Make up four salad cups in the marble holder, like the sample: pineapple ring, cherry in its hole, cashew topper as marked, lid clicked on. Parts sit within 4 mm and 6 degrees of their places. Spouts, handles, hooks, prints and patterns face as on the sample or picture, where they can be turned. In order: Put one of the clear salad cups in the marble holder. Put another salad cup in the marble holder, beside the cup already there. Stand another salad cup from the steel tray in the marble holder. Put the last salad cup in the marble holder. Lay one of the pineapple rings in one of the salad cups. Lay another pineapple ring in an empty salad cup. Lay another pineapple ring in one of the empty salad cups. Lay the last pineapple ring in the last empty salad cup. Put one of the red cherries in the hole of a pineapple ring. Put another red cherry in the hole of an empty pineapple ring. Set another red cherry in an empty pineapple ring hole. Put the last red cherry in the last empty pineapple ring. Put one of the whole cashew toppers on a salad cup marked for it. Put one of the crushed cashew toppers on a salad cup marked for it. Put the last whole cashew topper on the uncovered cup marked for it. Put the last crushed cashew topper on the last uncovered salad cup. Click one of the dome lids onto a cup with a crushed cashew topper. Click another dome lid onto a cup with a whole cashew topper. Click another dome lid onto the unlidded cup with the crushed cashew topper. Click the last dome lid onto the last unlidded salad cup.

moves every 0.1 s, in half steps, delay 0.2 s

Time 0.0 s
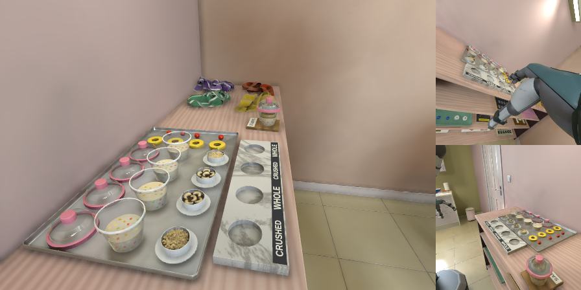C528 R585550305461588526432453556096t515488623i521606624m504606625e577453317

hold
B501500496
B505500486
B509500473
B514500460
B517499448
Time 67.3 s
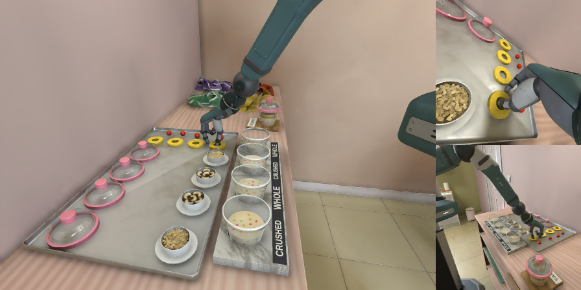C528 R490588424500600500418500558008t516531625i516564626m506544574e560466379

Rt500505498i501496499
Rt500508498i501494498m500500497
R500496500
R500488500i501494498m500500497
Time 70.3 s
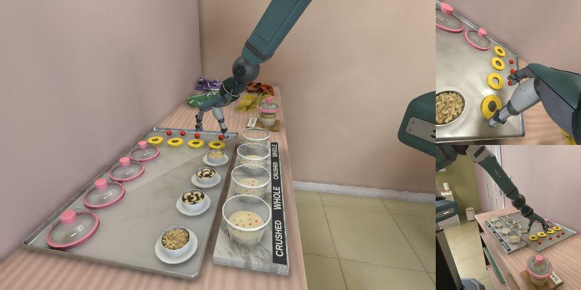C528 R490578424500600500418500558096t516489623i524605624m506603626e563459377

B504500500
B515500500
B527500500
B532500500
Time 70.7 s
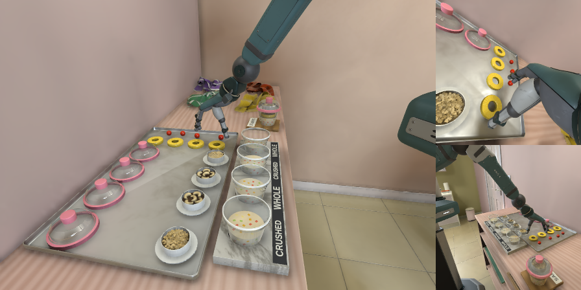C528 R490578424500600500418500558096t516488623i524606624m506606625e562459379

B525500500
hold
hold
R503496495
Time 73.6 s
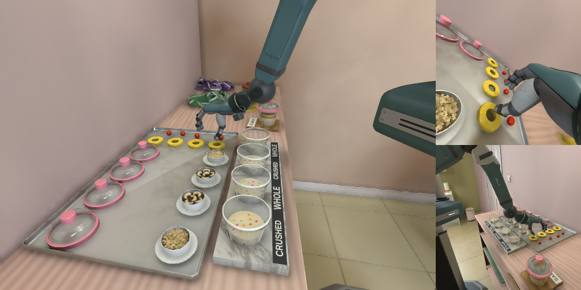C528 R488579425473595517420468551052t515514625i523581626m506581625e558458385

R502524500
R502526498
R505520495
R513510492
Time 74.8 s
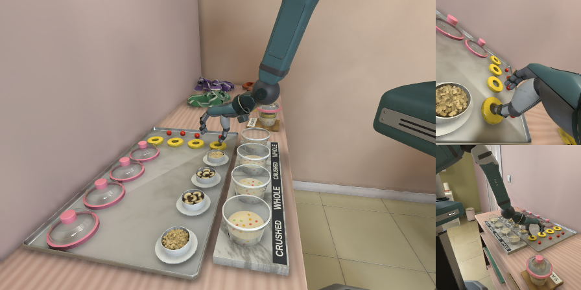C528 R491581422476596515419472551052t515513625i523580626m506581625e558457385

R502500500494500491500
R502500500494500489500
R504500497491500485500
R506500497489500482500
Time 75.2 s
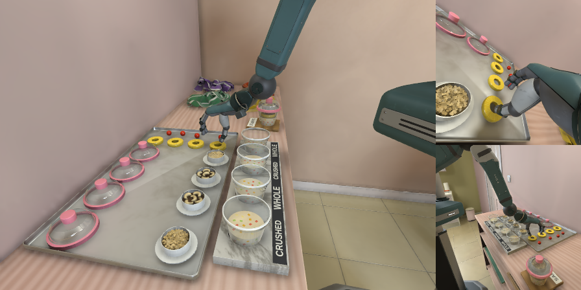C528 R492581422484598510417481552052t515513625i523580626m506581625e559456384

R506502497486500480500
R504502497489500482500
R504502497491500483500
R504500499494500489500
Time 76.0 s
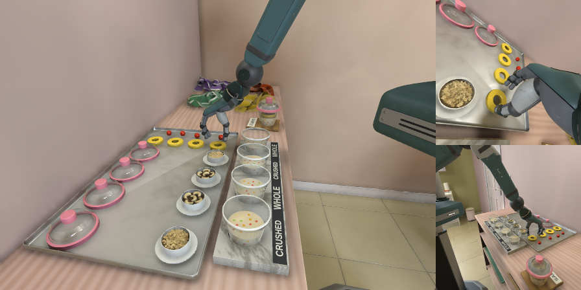C528 R494582421504600498415505553052t515513625i523580626m506581625e560454384

hold
R500502500
R496508503
R494516503
R496520503
R500520500
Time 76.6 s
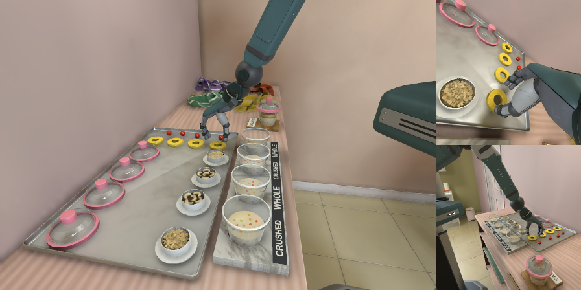C528 R493583421504600497416505553052t515513625i523580626m506581625e559456384

R500514500
R500510500
R504506497
R506504497
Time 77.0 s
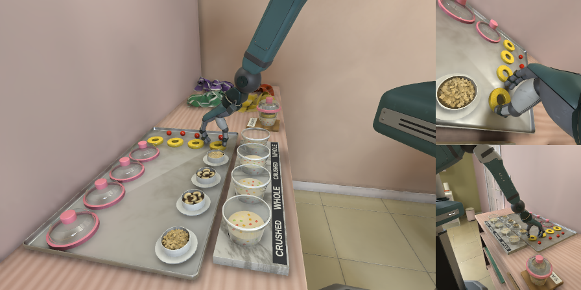C528 R493586421504600498415504553053t515513625i523580626m506581625e558459385

R506506497
R506506497
R508506497
R508506497t500499500
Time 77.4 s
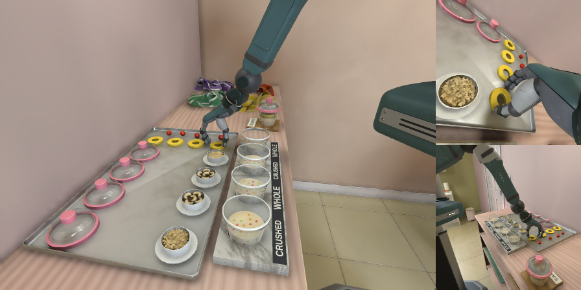C528 R494587421504600497416505553052t515514624i523580626m506581625e558458385

R504506497
hold
hold
R502506500
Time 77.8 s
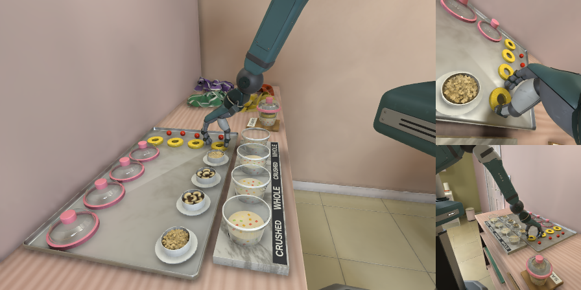C528 R494587420504600497416505553053t515513624i523580626m506581625e558458385

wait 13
R504506497t501500501
hold
R504506497
hold
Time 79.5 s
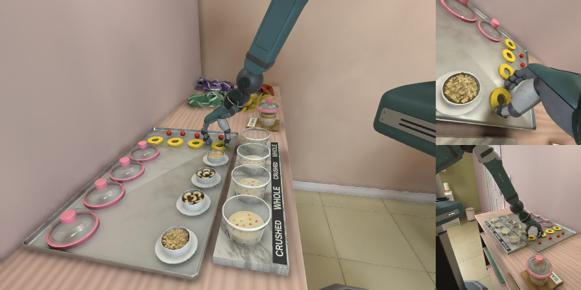C528 R495587420504600497416505553052t515514624i523580626m506581625e558458385

Rt501498500
hold
Rt501497500
hold
R502504500
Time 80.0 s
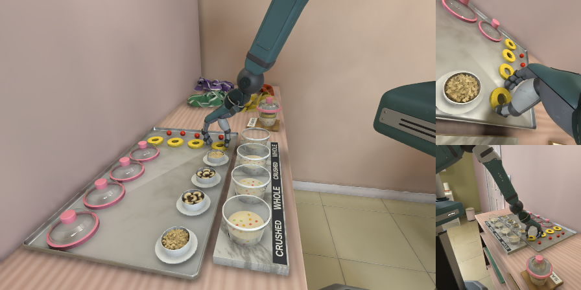C528 R495587420504600497415505553052t515514625i523580626m506581625e558458385

R502490500
R502474500
R500456500
R500450500t500501500
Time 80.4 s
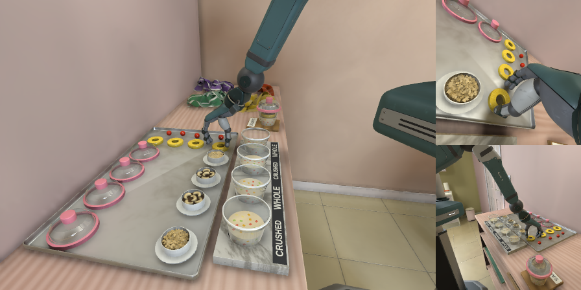C528 R495584420504600497415505553054t516512625i523580626m506581625e559455384

R498476502
R496506503
R496518503t499501500
R500516502
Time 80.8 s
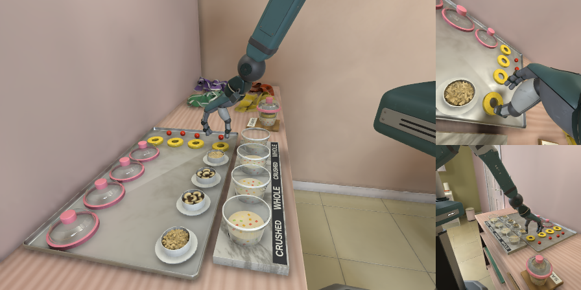C528 R495579420504600498415505553053t516512625i523580626m506581625e561452383

R500510500
R500506500
hold
hold
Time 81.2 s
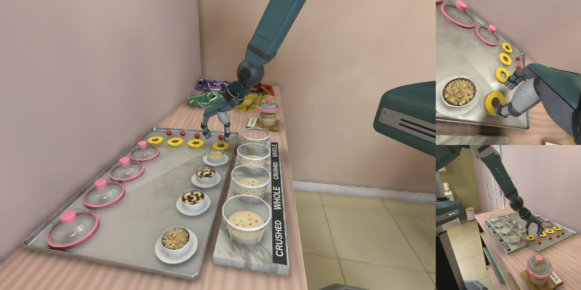C528 R494582420504600498415504553053t515513625i523580626m506581625e560454383

hold
R502508498
R503518495
R503520495
R502518498
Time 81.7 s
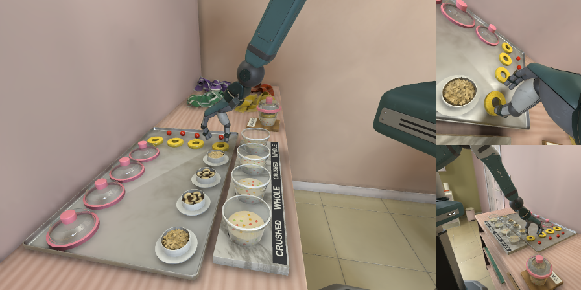C528 R495583420504600497415505553053t515513625i523580626m506581625e559455384

R500514500
R500512500
R504506499
R506504497
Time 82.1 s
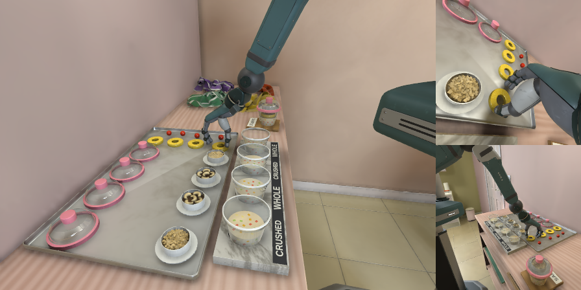C528 R495586419504600497415504553053t515513625i523580626m506581625e558457384

R506506497
R506506497t501500500
R508506497
R506506497
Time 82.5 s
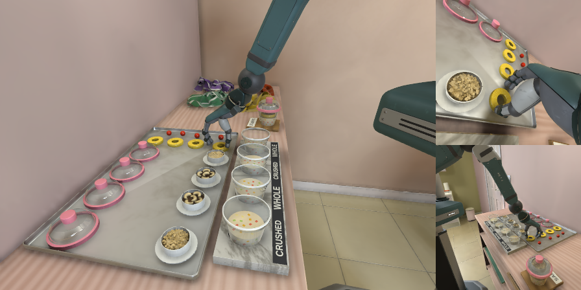C528 R496587419504600497415505553052t515513625i523580626m506581625e558457384

R504506497t501499500
hold
R502506500
hold
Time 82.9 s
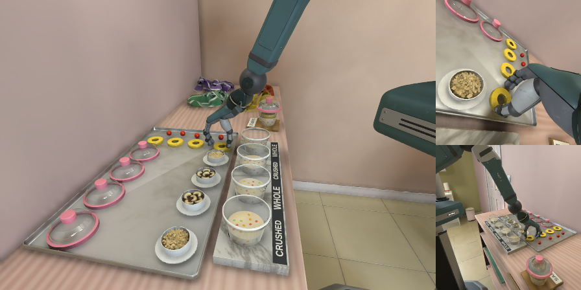C528 R496587418504600497415505553052t515513624i523580626m506581625e558457384

hold
hold
Rt500499500
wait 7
R504506497
R506506497
hold
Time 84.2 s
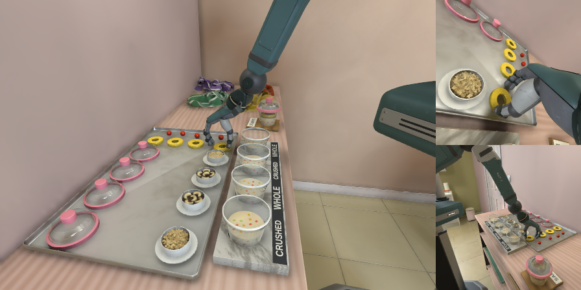C528 R497587418504600497415505553053t515513624i523580626m506581625e558457384

hold
Rt500500501
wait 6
Rt500499500
hold
hold
hold
hold
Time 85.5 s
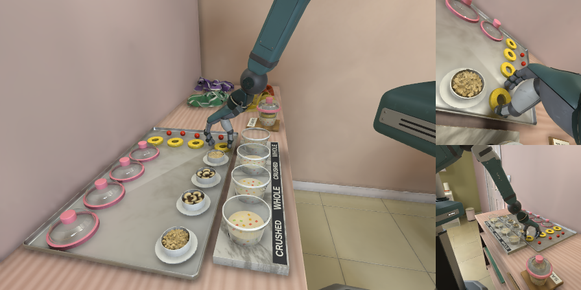C528 R497587418504600497415505553053t515513625i523580626m506581625e558456384

hold
R498504502
R495500505t501500500
R496494503
R500490500t500502500
R502490500
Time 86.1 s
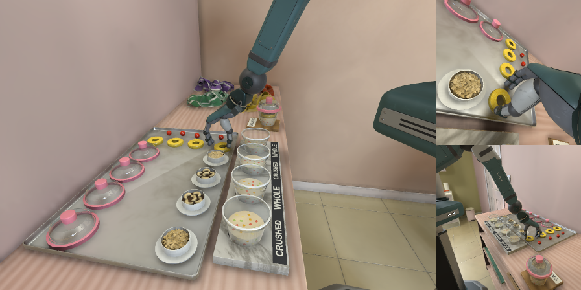C528 R496586419504600497415505553054t515512625i523580626m506581625e559456384

R502494500t500501500
R502498500
hold
hold
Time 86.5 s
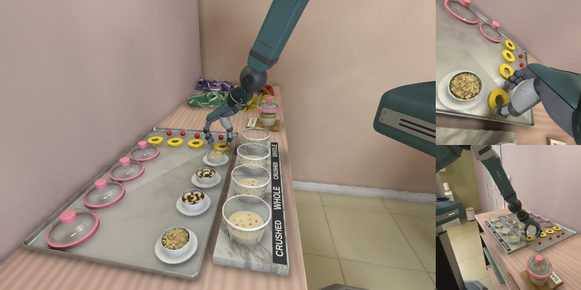C528 R497585419504600497415505553052t515513625i523580626m506581625e559455384

R502504498
R504508497
R504510499
R502510500
R502506500
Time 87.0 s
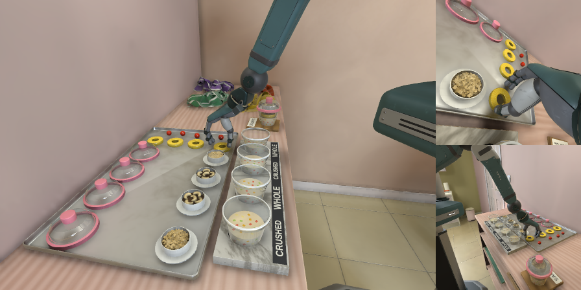C528 R497586418504600498415504553052t515513625i523580626m506581625e559456384

R504504497
hold
R504504497
R504504497
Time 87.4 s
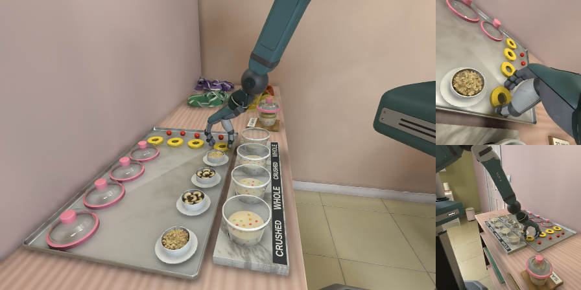C528 R498587418504600497415505553052t515513625i523580626m506581625e559456384

R504504497
hold
hold
hold
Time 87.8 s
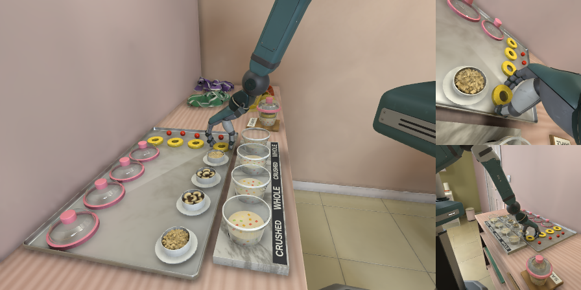C528 R498587417504600497415504553052t515513625i523580626m506581625e559456384

R498494502
R494488503
R492488503
R492494503
hold
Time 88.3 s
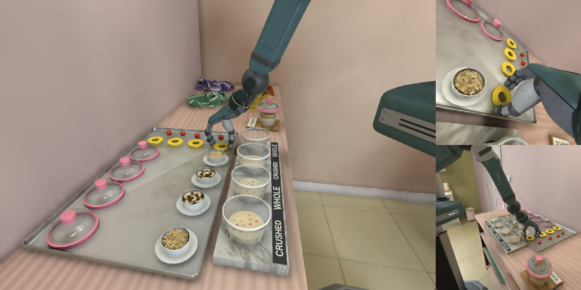C528 R497586418504600497415504553052t515513625i523580626m506581625e559456384

R498498500
hold
hold
hold
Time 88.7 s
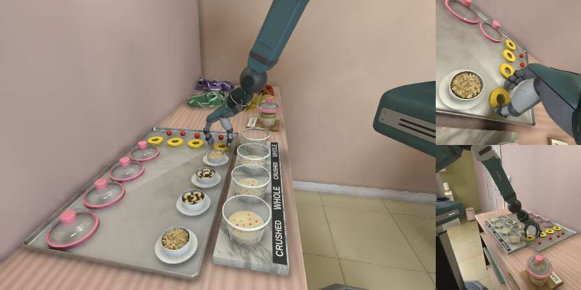C528 R496585418504600497415504553052t515513625i523580626m506581625e559456384

R500504500
R500508502
R500512502
R500512500
hold
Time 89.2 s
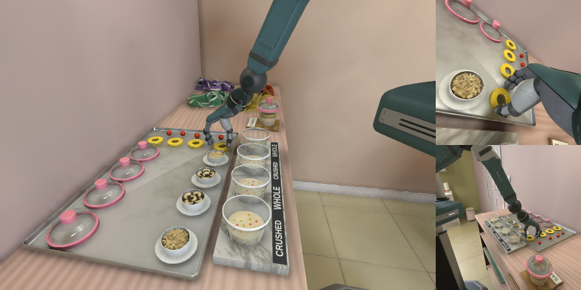C528 R496586418504600497415504553052t515513625i523580626m506581625e558457384

hold
hold
R504508499
R506508497
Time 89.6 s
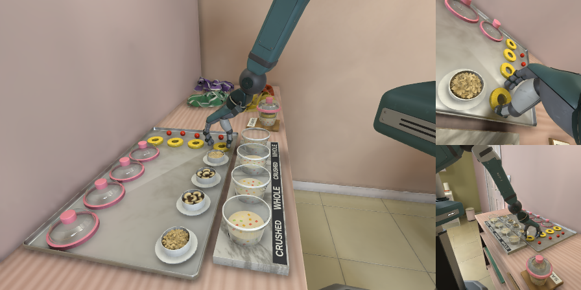C528 R496587418504600497415505553053t515513624i523580626m506581625e558457384

R506508497
R506508497t500499500
R506506497
R506506497
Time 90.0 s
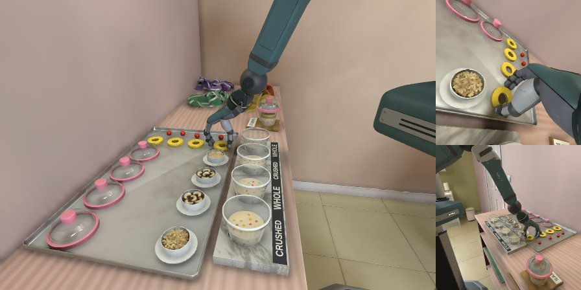C528 R497587418504600497415505553052t515513624i523580626m506581625e558457384

hold
hold
Rt501502500
R500502500
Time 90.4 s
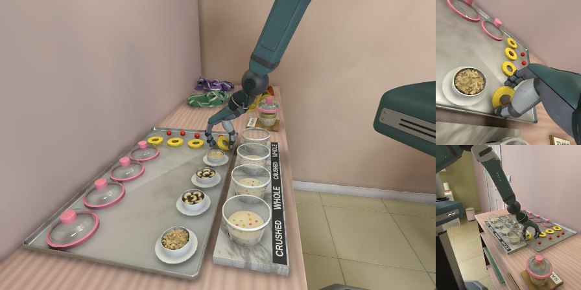C528 R498587418504600497415505553054t515511624i523580626m506581625e559456384

hold
Rt501503500
hold
hold
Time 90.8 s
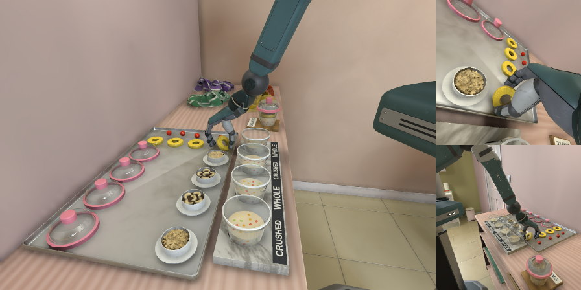C528 R498587418504600497415505553054t515512624i523580626m506581625e558457384

hold
hold
hold
R502500498t500503500i500499499m500499499
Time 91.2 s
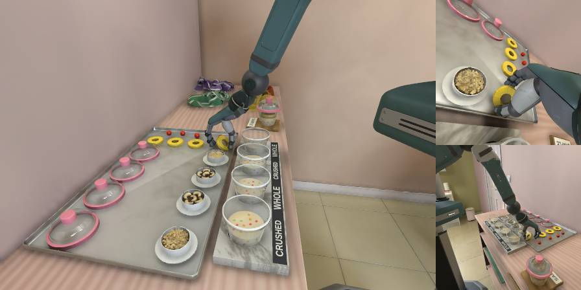C528 R498587418504600497415505553053t515513624i523580626m506581625e558457384

R504500497t500506500i500497500m500497500
R504502497500500498500t500506500i500497500m500497500
R506502497t500505500m500497500
R506500497497500496500t500505499i500497499m500497499
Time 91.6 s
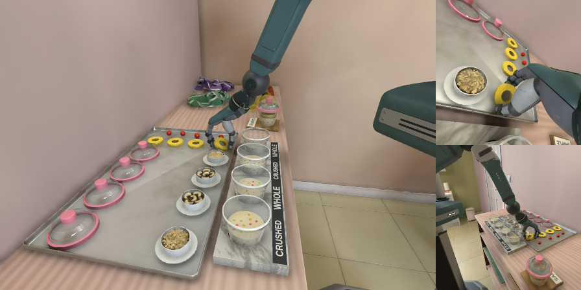C528 R498588417504600497415505553046t515517624i523578626m506578625e559456384

R504500499497500496500
R502498500497500494500t500504500i500496500m500497500
R500498500495500493500t500503500m500497500
R498496500495500493500t500503500i500497500m500497500
